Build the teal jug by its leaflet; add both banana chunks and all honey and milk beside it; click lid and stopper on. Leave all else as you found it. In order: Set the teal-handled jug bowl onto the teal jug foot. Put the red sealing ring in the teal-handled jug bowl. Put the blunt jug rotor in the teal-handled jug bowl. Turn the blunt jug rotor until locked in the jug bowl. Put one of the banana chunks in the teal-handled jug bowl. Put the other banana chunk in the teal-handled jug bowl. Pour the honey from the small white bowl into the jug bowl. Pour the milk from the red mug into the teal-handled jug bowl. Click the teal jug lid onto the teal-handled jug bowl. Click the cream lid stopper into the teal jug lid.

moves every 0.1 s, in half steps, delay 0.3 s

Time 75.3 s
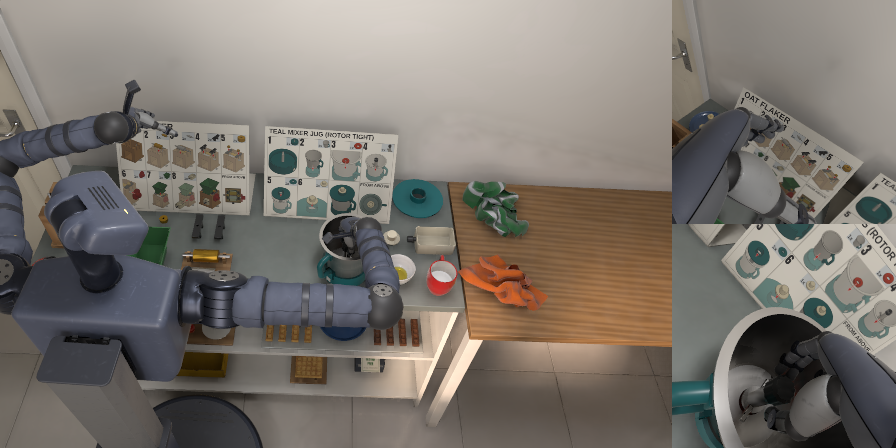C551 R524838496501600500477501597038t515520624i524573626m507573625r490540566l479539559e534761399 L396757531562566543568483429096t515512623i521394624m504394625r487393622l472396602e310750486

Rt500504500i500498500m500495500
Rt500504500m499500500
Rt500502499i499496499m500498499
Rt501506498i499494498m500496498r500501498l500501499
Rt501511497i499491498m500493498r500500497l501500497
R501500498500514500500t501512497r500500497l501500497
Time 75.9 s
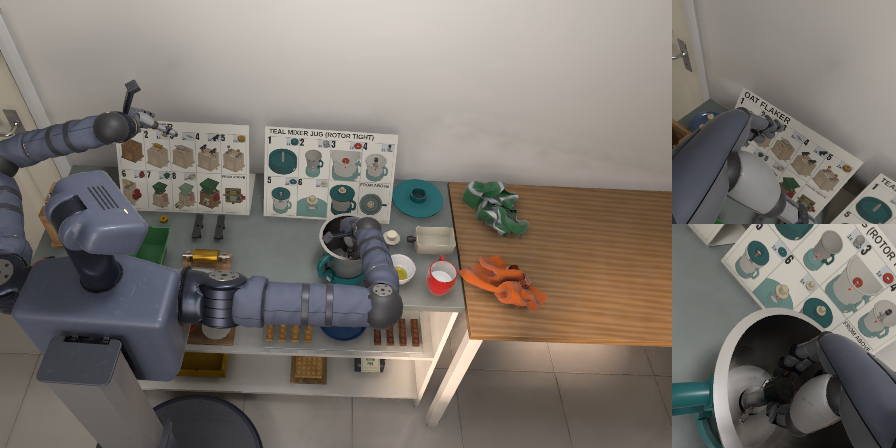C551 R523838496501600500477501597027t515526624i524568626m507567626r490540566l479539559e534761399 L396757531562566543568483429096t515512623i521394624m504394625r487393622l472396602e310750486

R499498497500538500500r500500497l501500497
R499498497500554500500r500500497
R499500497500558500500r500500497l500500498
R499500497500562500500r500500497l500500498
R501500498500568500500
R501500498501576498500t502510498r500501497l500501498
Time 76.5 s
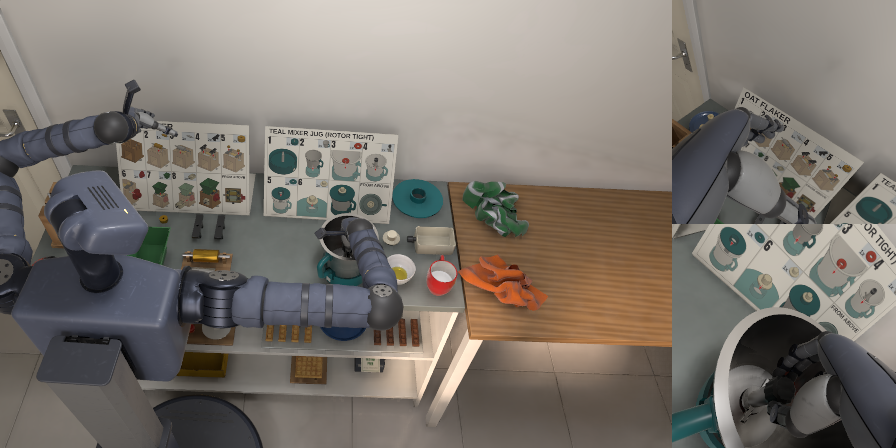C551 R523838496501600499496501600024t514527624i524566626m506567626r490540562l479539556e534760398 L396757531562566543568483429096t515512623i521394624m504394625r487393622l472396602e310750486

R501500498499586497500
R501500498500594500500e498534562
R501500498500596500500r499501499l500501499
R501500498499596497500
R501500498498598499500
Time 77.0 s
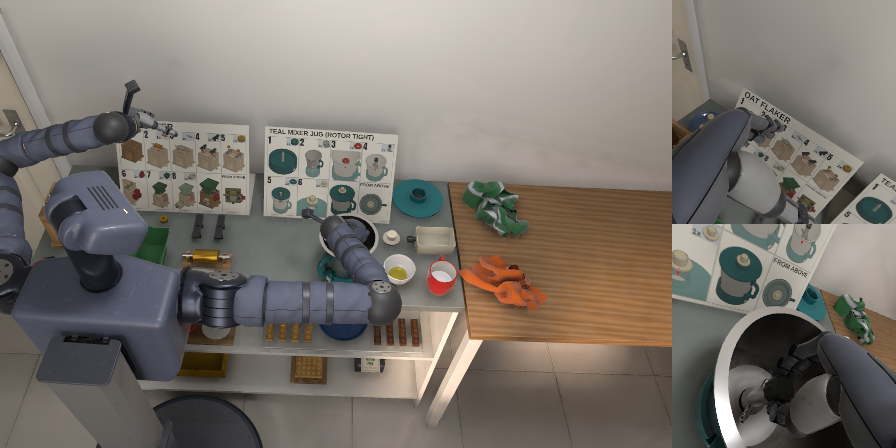C551 R523838496501600500565500576024t515527624i525566626m506567625r491541557l479540552e534765404 L396757531562566543568483429096t515512623i521394624m504394625r487393622l472396602e310750486

R501500498500598500500t501512497m500495498r500501499l500501499e477532578
R501500498501596498500
R499498497499578497500t500507499i499496499m500497499
R499498497498538499500t500501500i500499500m500499500r500499501l500499501
Rt500499500i500502500m500501500
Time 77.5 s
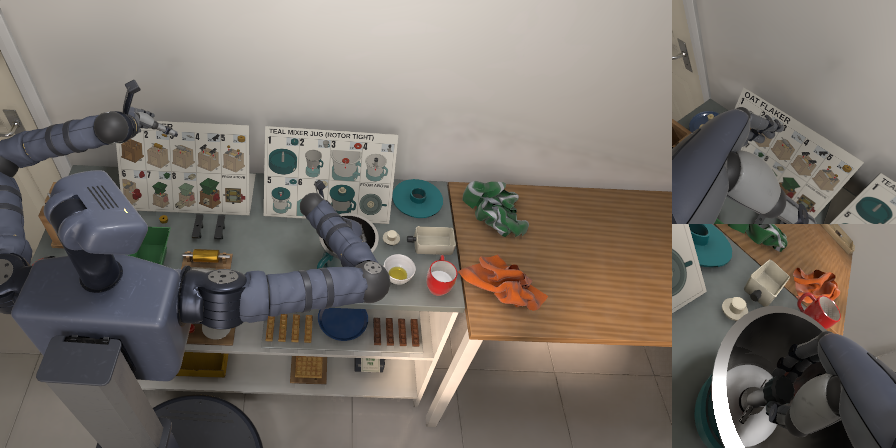C551 R523838496500600500600500493024t515526624i525566626m506566625r490542556l478541551e530775425 L396757531561566543568483429096t515512623i521394624m504394625r487393622l472396602e310750486

R500498496500500500500t501498500i500503500m500503500
Rt500497500i500504500m500504500
R500500500t500495500i500507500m500506500r500500502l501500501
Ri499505500l501499504
Rt500498500r500499505l501499503
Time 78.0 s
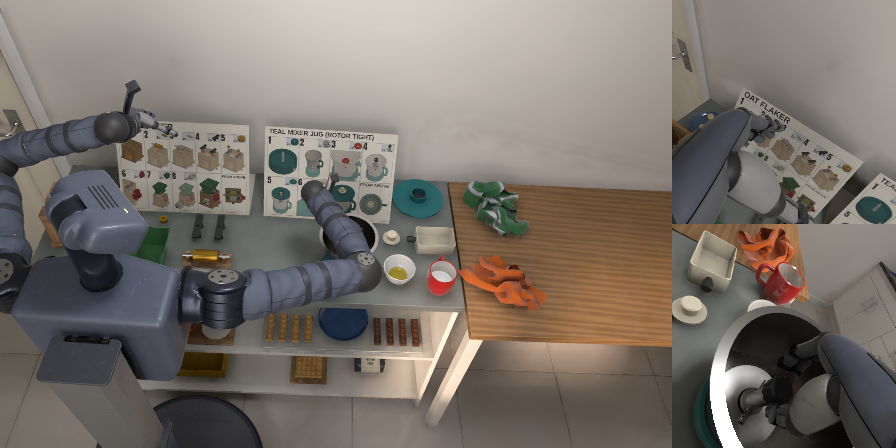C551 R523838496501600500591499459029t515524624i525568626m507568625r490541557l478541552e527778432 L396757531562566543568483429096t515512623i521394624m504394625r487393622l472396602e310750486

R500500500
Rl500500502
R500500500500482500500i500499500r500500502
R500500500500444500500r500500502l500500502
R501500498499414502500r500500502l500500502
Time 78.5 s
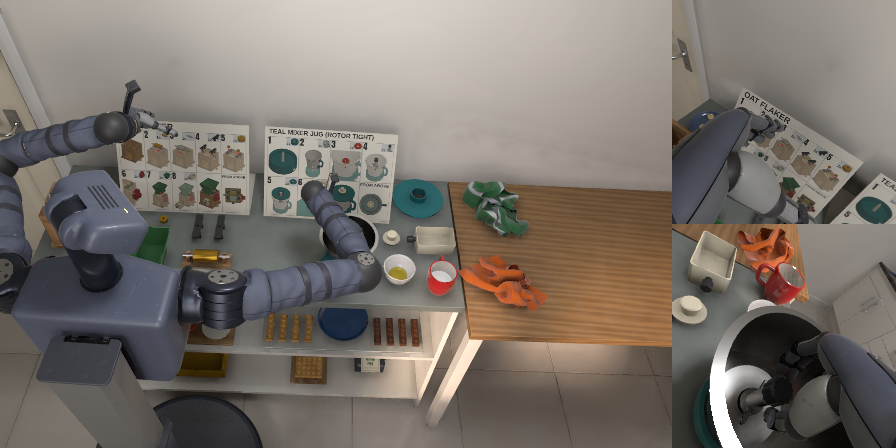C551 R524838496501600500591499459039t515520624i524574626m507573625r490540562l479540555e526778432 L396757531562566543568483429096t515512623i521394624m504394625r487393622l472396602e310750486

R499498497499404502500r500500502
R499498497500404500500r500500502l500500501
R498500499500404500500l501500501
R499500502500402500500
R500498500499402502500l500499501
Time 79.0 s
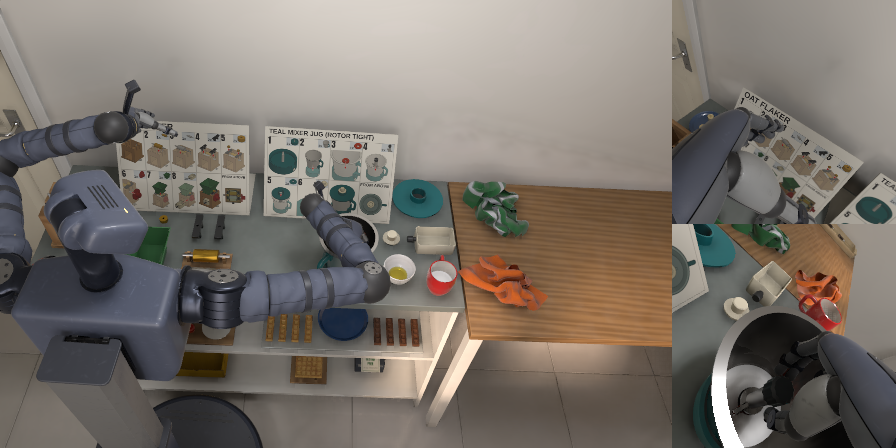C551 R524838496500600499599500514038t515520624i524573626m507573625r490540565l478540558e531773420 L396757531562566543568483429096t515512623i521394624m504394625r487393622l472396602e310750486

R500498500501408503500l500499501
R501498498501420503500
R501498498501430503500
R500498500501434503500
R501498503502440501500
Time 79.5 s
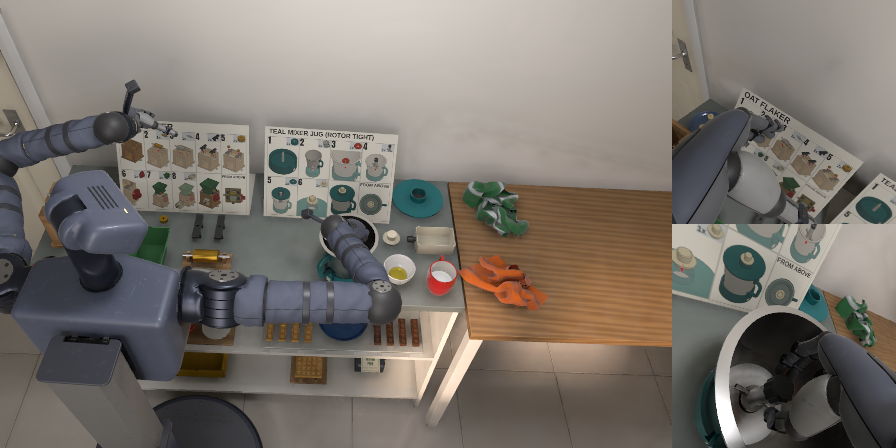C551 R523838496501600498549501587038t515520624i524573626m507573625r490540566l479539560e534763402 L396757531562566543568483429096t515512623i521394624m504394625r487393622l472396602e310750486

R503498504502444501500
R502500501500450500500
R500500500500472500500
R498500499502492501500
hold
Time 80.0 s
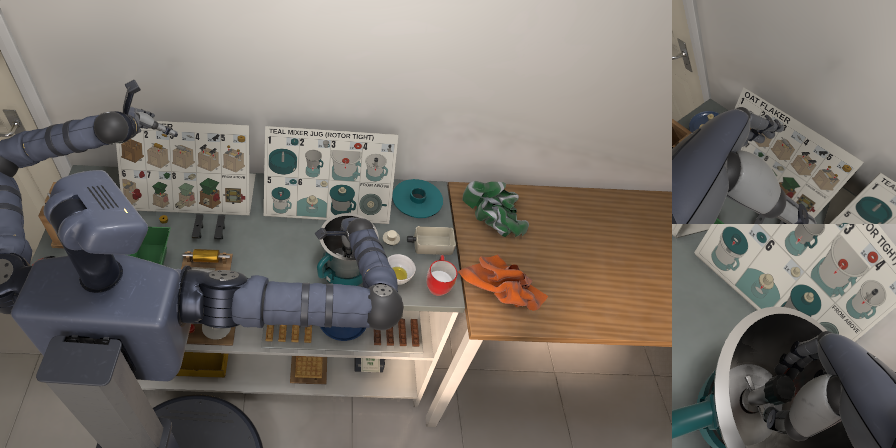C551 R524838496501600499489501599038t515520624i524573626m507573625r490540566l479539560e534760399 L396757531562566543568483429096t515512623i521394624m504394625r487393622l472396602e310750486

Rt500505500i500493500m500495500
R500498500
Rt500505500i500493499m500495500
Rt500505500i500497499m500494500
Rt500504500m500499500
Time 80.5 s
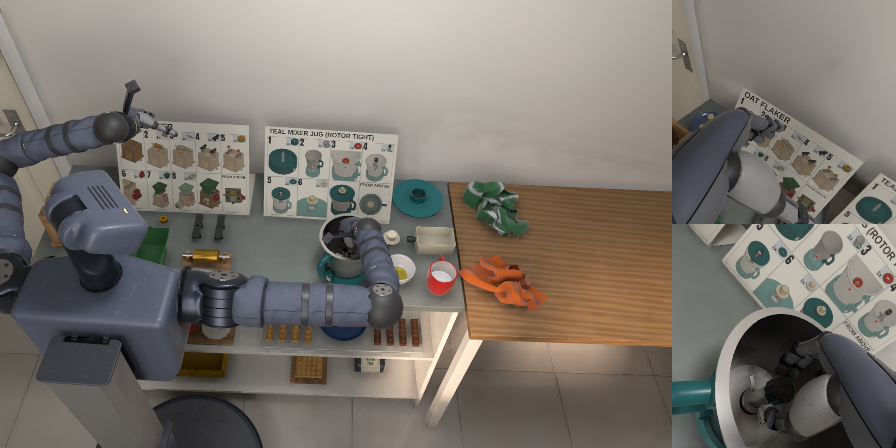C551 R523838496501600500477500597036t515521624i524571626m507572625r490540566l479539560e534761399 L396757531562566543568483429096t515512623i521394624m504394625r487393622l472396602e310750486

R501500498t500502499i499497499m500498499
Rt500507498i499494499m500496498r500501498l500501498
Rt500508498i499493499m500495498r500500497l501500497
R501500498498506499500t501508498m499495498r500500497l501500497
R501500498498528499500t501508498r500500497l501501497
R501500498500548500500t501509498i499493498r500500497l501500498
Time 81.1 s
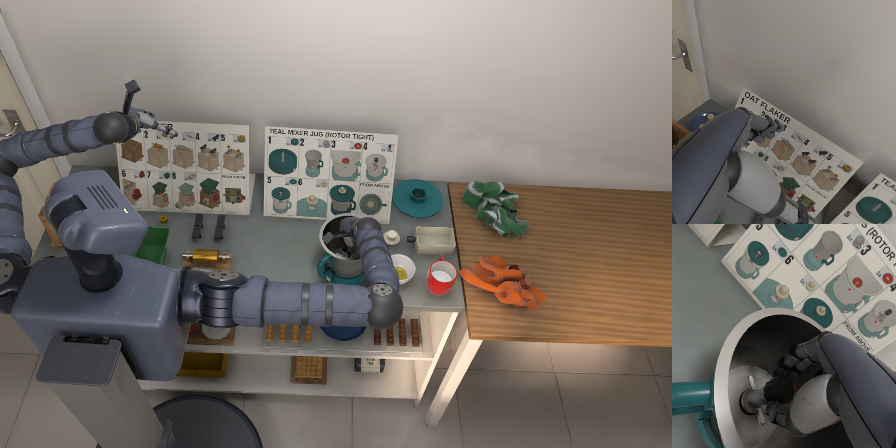C551 R523838496501600500477500597026t515526624i524567626m507568626r490540566l479539559e534761399 L396757531562566543568483429096t515512623i521394624m504394625r487393622l472396602e310750486

R499500497500556500500t501510498m500495499r500500497l500500498
R499500497500562500500t501511497i498492497m500494498r500500497l500500498
R501500498501566498500i498492498l500500498
R501500498501572498500t502510498r500501497l500501498
R501500498500582500500l500501498
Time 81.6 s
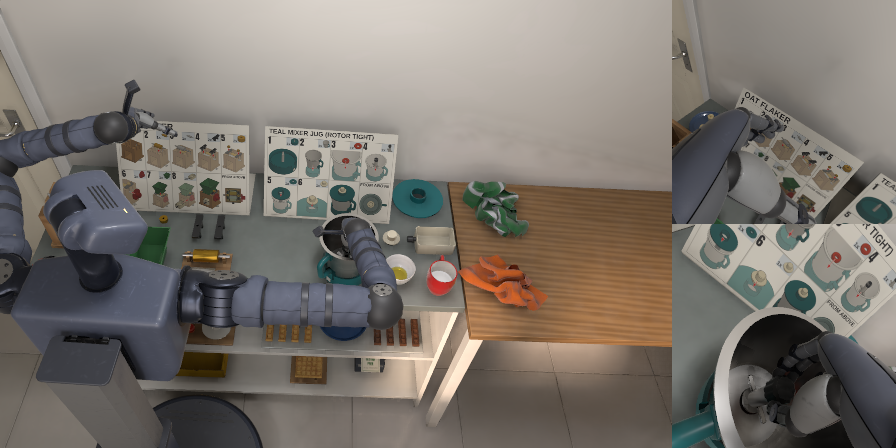C551 R523838496501600499507501600024t515527624i524566626m506568625r490540561l479539555e534760398 L396757531562566543568483429096t515512623i521394624m504394625r487393622l472396602e310750486

R501500498500592500500
R501500498501596498500i499491497r499501499l500501499e495536569
R501500498501596498500
R501500498500596500500
R501500498498598499500t500511497i498493498m500496499r500502499
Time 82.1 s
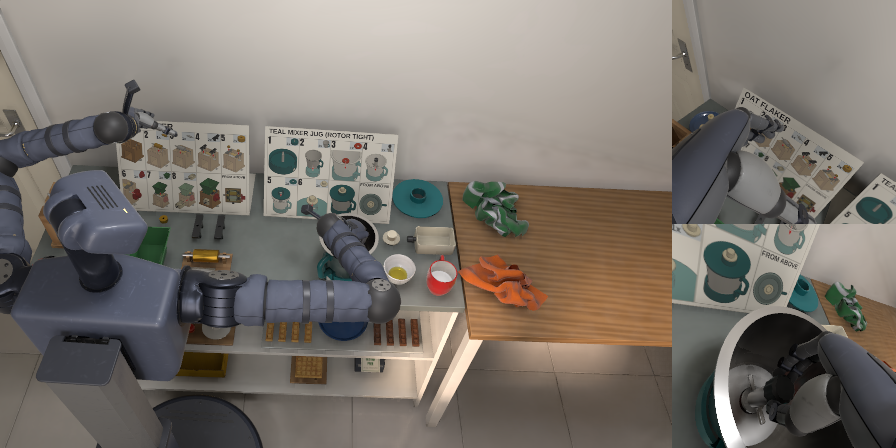C551 R523838496500600499573500568024t516527624i524567626m506567625r491541557l479541552e533766406 L396757531562566543568483429096t515512623i521394624m504394625r487393622l472396602e310750486

R501500498498598499500
R501500498499590497500e474526565
R500500496499554497500
R500500496498518499500
hold
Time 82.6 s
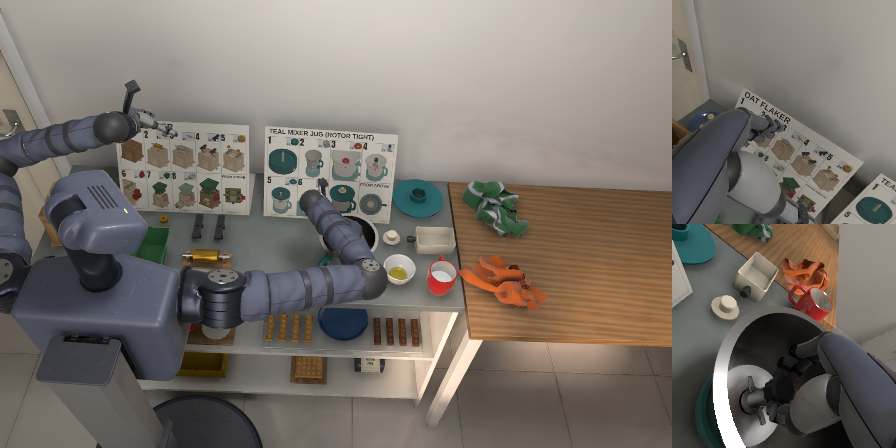C551 R523838496500600500600500491024t515527624i524566625m506566625r490542556l478542551e529776427 L396757531561566543568483429096t515512623i521394624m504394625r487393622l472396602e310750486

hold
R501498498500500500500
hold
hold
R499500497
